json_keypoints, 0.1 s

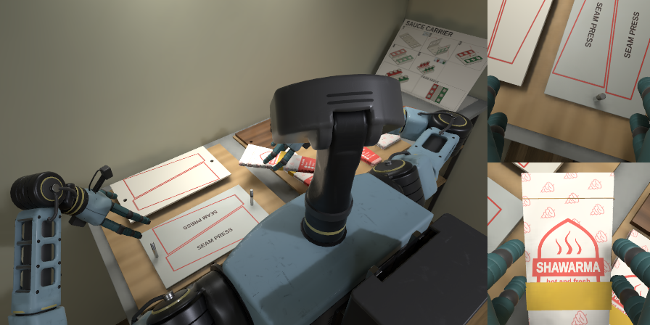R 466 -257 917, 46 33 -83, 59 -81 0, 74, tips 19 -45 131, 19 45 131, -19 46 131, -19 -46 131. L 463 221 971, 15 -55 -82, -96 -26 0, 112, tips 19 66 131, 19 -66 131, -19 -66 131, -19 66 131. Base. Camera -144 270 1562, 64 -42 -64, -58 -81 -4
{"right": {"points": [411.3, -296.6, 1016.6, 438.8, -219.4, 917.3, 493.6, -295.1, 917.6], "thumb": [18.6, -44.8, 131.2], "index": [18.6, 45.0, 131.3], "middle": [-18.6, 46.5, 131.0], "ring": [-18.6, -46.4, 130.8]}, "left": {"points": [444.9, 287.6, 1069.1, 399.7, 203.9, 970.6, 526.8, 238.6, 971.0], "thumb": [18.6, 66.1, 131.0], "index": [18.6, -66.1, 131.0], "middle": [-18.6, -66.1, 131.0], "ring": [-18.6, 66.1, 131.0]}, "base": [0.0, 0.0, 0.000]}

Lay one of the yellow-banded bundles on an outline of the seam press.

{"right": {"points": [420.9, -227.2, 1028.8, 428.2, -145.1, 929.8, 500.1, -205.3, 929.6], "thumb": [18.6, -44.7, 131.1], "index": [18.6, 45.3, 131.3], "middle": [-18.6, 40.8, 131.8], "ring": [-18.6, -41.0, 131.3]}, "left": {"points": [445.0, 287.6, 1069.0, 399.9, 203.9, 970.6, 527.0, 238.5, 971.0], "index": [18.6, -66.2, 131.0], "middle": [-18.6, -66.2, 131.0]}, "base": [-0.2, -0.2, 0.000]}
